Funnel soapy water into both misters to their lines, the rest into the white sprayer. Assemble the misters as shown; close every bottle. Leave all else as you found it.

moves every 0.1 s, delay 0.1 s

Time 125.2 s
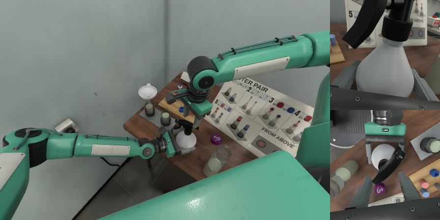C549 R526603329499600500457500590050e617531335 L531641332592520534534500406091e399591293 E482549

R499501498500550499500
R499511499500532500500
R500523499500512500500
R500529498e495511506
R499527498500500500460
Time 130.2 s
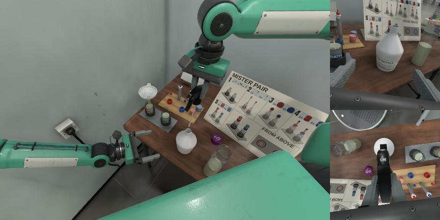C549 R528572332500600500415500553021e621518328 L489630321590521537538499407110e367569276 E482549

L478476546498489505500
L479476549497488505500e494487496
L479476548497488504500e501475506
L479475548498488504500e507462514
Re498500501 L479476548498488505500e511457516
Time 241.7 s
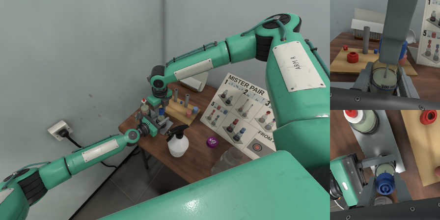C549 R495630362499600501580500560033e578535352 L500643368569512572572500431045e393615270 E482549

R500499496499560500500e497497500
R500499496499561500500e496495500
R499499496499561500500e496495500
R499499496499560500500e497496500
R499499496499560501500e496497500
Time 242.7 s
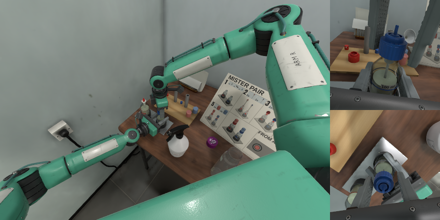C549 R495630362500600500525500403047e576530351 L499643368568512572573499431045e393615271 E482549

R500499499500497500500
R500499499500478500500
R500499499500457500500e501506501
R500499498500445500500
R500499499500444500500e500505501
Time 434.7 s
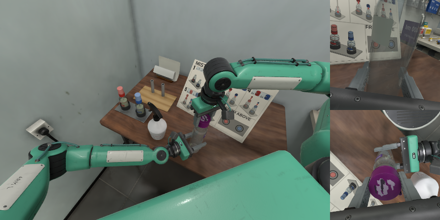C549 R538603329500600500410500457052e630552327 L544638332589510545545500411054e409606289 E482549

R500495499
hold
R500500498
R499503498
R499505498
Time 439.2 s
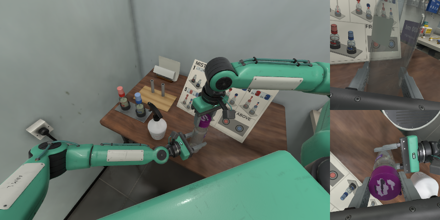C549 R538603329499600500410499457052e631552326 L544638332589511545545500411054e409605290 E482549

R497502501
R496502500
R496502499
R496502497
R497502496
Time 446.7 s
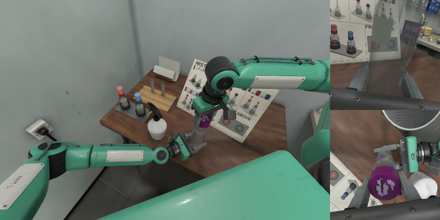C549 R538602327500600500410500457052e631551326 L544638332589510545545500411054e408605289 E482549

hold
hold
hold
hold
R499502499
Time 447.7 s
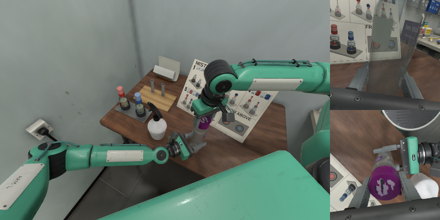C549 R538605327500600500410500457051e631552326 L544638332589510545545500411054e408605289 E482549

hold
hold
hold
R499504499
R499509499500504500500
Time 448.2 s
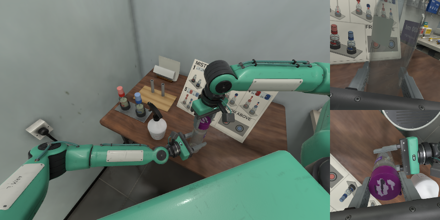C549 R538605327500600500410500457051e631552326 L544638332589510545545500411054e408605289 E482549

R499510499500525500500
R500507499500547500500
R499503498500559499500
R499503498500561500500
R499503498500561500500e501500500
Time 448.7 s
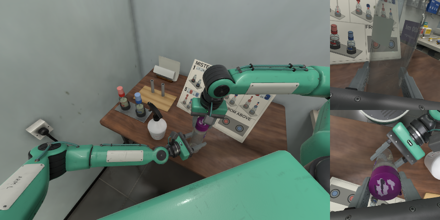C549 R538608328500600501402500522052e630554326 L544638332589510545545500411054e408605289 E482549

R500503499499561500500
R500503499499561500500
R500503498500561499500
R500503498500561499500
R500503498499562500500e499499500
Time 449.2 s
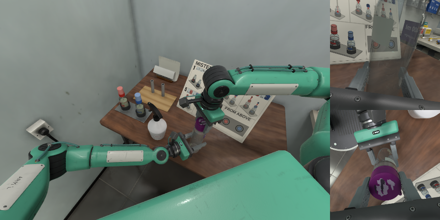C549 R538609328500600501474499597052e631555326 L544639332589510545545500411054e409606289 E482549

R500503498499562500500
R500503498499561499500
R499503498499561499500
R500503498499561500500
R500503497499562500500
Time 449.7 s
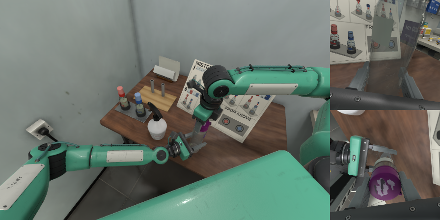C549 R538609328500600501575500567052e630555326 L544638332589510545545499411054e408606289 E482549

R500503497499561500500e498500500
R499503498499561499500
R499503498499561500500
R500503498499561500500
R500503497499561500500e501502499
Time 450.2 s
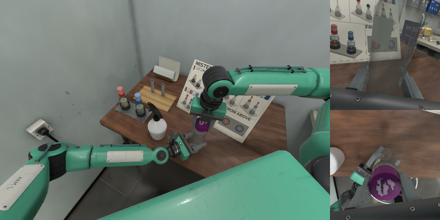C549 R538609328500600501593500464052e630556326 L544638332589510545545500411054e408606289 E482549

R499503497499562500500
R499503497499557500534
R499503498499536500500
R499501499499514500500
hold
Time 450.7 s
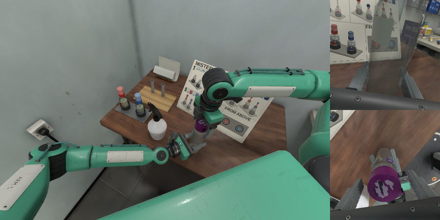C549 R538610327500600500532500405086e630557326 L544639332589510545545500411054e408606289 E482549

R500499498500497500500
R500499498500479500500e501497500
R500499499500460500500
R499499499500450501500
R499499499500448501500
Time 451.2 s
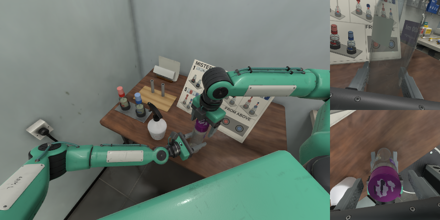C549 R538610327500600500565500424086e630556326 L544639332589510545545500411054e408606289 E482549

R499499499500448500500
R499499499500448500500e499496502
R499499499500448500500
R500499499500448500500
R500499498500448501500
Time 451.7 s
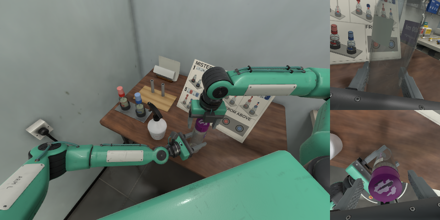C549 R538610327500600500600500507086e630555326 L544638332589510545545500411054e408605289 E482549

R500499498500448501500
R499499499500449500500
R499499499501448500500e500497501
R499499499500448500500
R499499499500448500500
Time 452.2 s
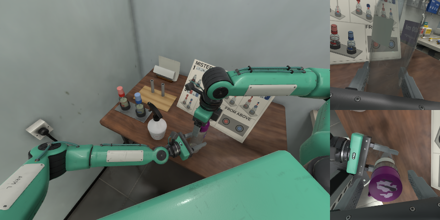C549 R538610327500600500553500585086e630555326 L544638332589510545545500411054e408605289 E482549

R499500499500448500500
R500499498500448501500
R500499498500448501500e500496499
R499499499500451500460
R499499499501470500460
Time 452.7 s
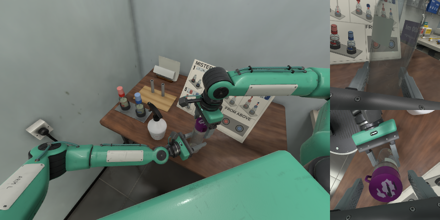C549 R538610327500600500463500593086e631555326 L544638332589510545545500411054e408605289 E482549

R499499499501488500460
R500499499500498500460
R500499499500500500490
R500499499500501500490
R499499498500500500490
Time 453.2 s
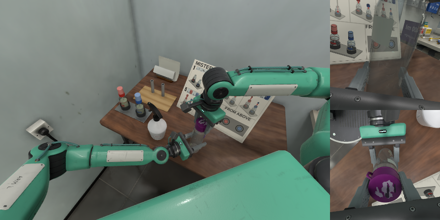C549 R538610327500600500447500585052e631555326 L544639332589510545545500411054e409605289 E482549

hold
hold
hold
hold
hold
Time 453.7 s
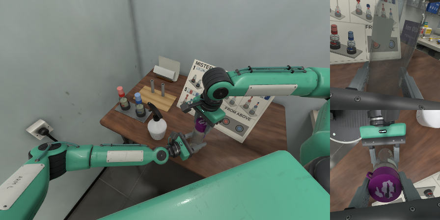C549 R538610327500600500446500584052e630555326 L544638332589510545545500411054e408605289 E482549

R500499499500524500500
R500499499500547499500
R500499499500557499500
R499500498500558499500
R499499498500558499500e498499502
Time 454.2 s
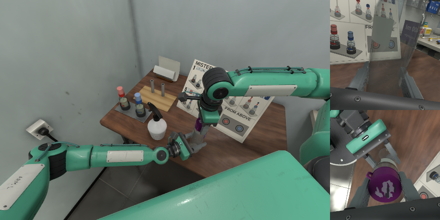C549 R538610327500600500507500600052e630556326 L544638332589510545545500411054e409606289 E482549

R500499498500559499500
R500499498499559499500
R500500498499558499500
R500500498499558499500e500500501
R500500498499558499500
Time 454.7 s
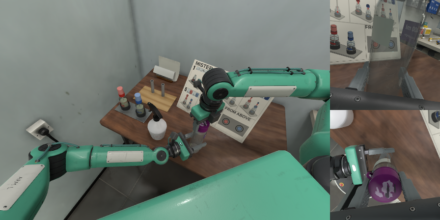C549 R538610328500600501590500543052e630556326 L544639332589510545545500411054e408606289 E482549

R500499498499559499500
R500499498499559499500
R500500498499558499500e500500501
R499500497499558500500
R499499497499558500500
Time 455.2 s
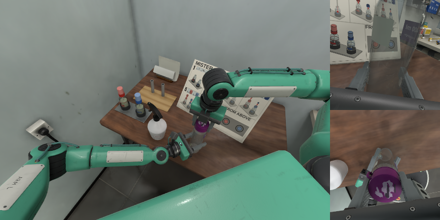C549 R538611328500600501582501442052e631557326 L544639332589510545545499411054e408606289 E482549

R499499497498555500500
R499499498498536500500
R499499498
hold
hold
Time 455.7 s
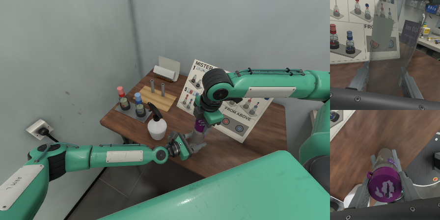C549 R538611328500600501534501406052e630557326 L544638332589510544544499410054e408606288 E482549

hold
hold
hold
hold
hold
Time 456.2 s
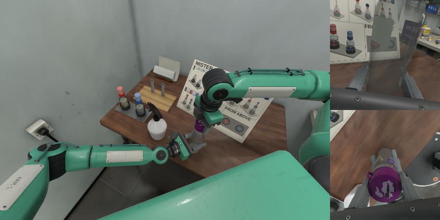C549 R538611328500600501533501406052e630557326 L544638332589510544544499410054e408606289 E482549

hold
L500499500
hold
hold
hold
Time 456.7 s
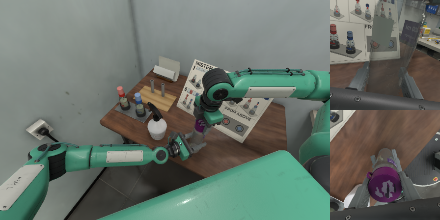C549 R538611328500600501533501406052e630557326 L544638332589510544544499410054e408606289 E482549

hold
hold
hold
hold
hold
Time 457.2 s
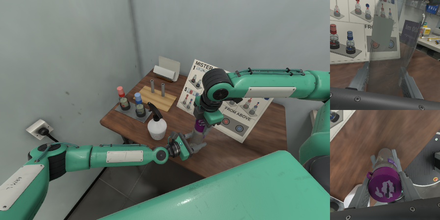C549 R538611328500600501533501406052e630557326 L544638332589510544544499410054e408606289 E482549

hold
hold
hold
hold
hold
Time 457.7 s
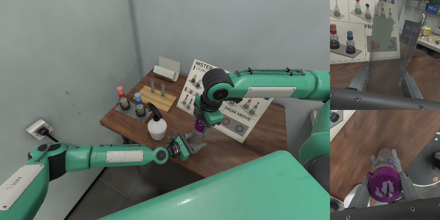C549 R538611328500600501533501406052e630557326 L544638332589510544544499410054e408606289 E482549

hold
hold
hold
hold
hold
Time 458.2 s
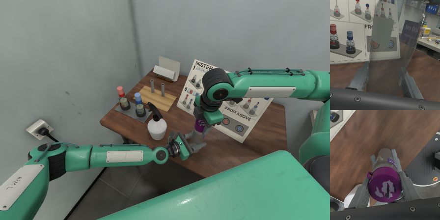C549 R538611328500600501533501406052e630557326 L544638332589510544544499410054e408606289 E482549

hold
hold
hold
hold
hold
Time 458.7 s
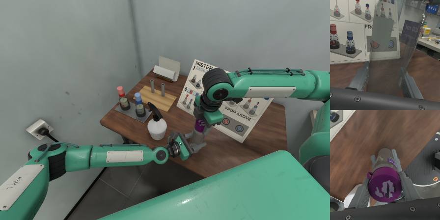C549 R538611328500600501533501406052e630557326 L544638332589510544544499410054e408606289 E482549

hold
hold
hold
hold
hold
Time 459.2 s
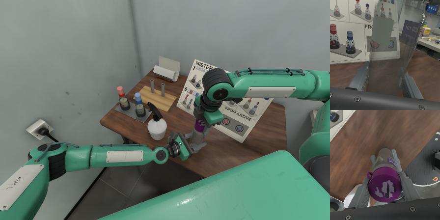C549 R538611328500600501533501406052e630557326 L544638332589510544544499410054e408606289 E482549

hold
hold
hold
hold
hold
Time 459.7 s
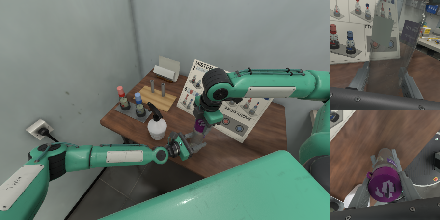C549 R538611328500600501533501406052e630557326 L544638332589510544544499410054e408606289 E482549

hold
hold
hold
hold
hold
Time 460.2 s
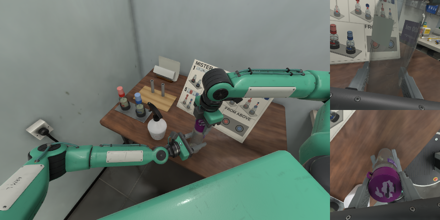C549 R538611328500600501533501406052e630557326 L544638332589510544544499410054e408606289 E482549

hold
hold
hold
hold
hold
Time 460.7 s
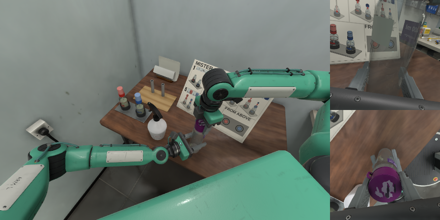C549 R538611328500600501533501406052e630557326 L544638332589510544544499410054e408606289 E482549

hold
hold
hold
hold
hold
